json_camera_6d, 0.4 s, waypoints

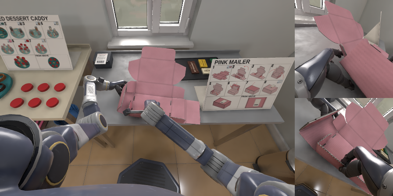R 5 88 679, -1 59 81, 1 -81 59, 0, tips 16 34 125, 23 47 124, 5 45 120, -10 43 56, -22 42 51. L -112 -25 787, 68 69 25, -57 71 -42, 96, tips 15 12 123, 24 -107 124, 6 -106 125, -10 -41 66, -21 -39 59. Base. Head 10 57. Camera 1429, 0 -55 -83
{"right": {"position": [0.005, 0.088, 0.679], "rotation": [-1.000, -0.014, 0.004, 0.014, -0.806, 0.592], "gripper": 0.000, "thumb": [0.016, 0.034, 0.125], "index": [0.023, 0.047, 0.124], "middle": [0.005, 0.045, 0.120], "ring": [-0.010, 0.043, 0.056], "little": [-0.022, 0.042, 0.051]}, "left": {"position": [-0.112, -0.025, 0.787], "rotation": [0.462, -0.142, -0.875, -0.567, 0.711, -0.415], "gripper": 0.096, "thumb": [0.015, 0.012, 0.123], "index": [0.024, -0.107, 0.124], "middle": [0.006, -0.106, 0.125], "ring": [-0.010, -0.041, 0.066], "little": [-0.021, -0.039, 0.059]}, "base": [0.000, 0.000, 0.000], "head": [0.182, 0.986]}

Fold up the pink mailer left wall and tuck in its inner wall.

{"right": {"position": [0.007, 0.090, 0.694], "rotation": [-1.000, -0.010, 0.012, 0.016, -0.772, 0.635], "gripper": 0.000, "thumb": [0.020, 0.075, 0.104], "index": [0.018, 0.031, 0.116], "middle": [0.005, 0.037, 0.115], "ring": [-0.010, 0.043, 0.055], "little": [-0.022, 0.042, 0.051]}, "left": {"position": [-0.112, -0.026, 0.789], "rotation": [0.459, -0.142, -0.877, -0.569, 0.711, -0.413], "gripper": 0.096, "thumb": [0.015, 0.012, 0.123], "index": [0.025, -0.107, 0.124], "middle": [0.006, -0.106, 0.125], "ring": [-0.010, -0.041, 0.065], "little": [-0.021, -0.039, 0.059]}, "base": [0.000, 0.000, 0.000], "head": [0.182, 0.986]}
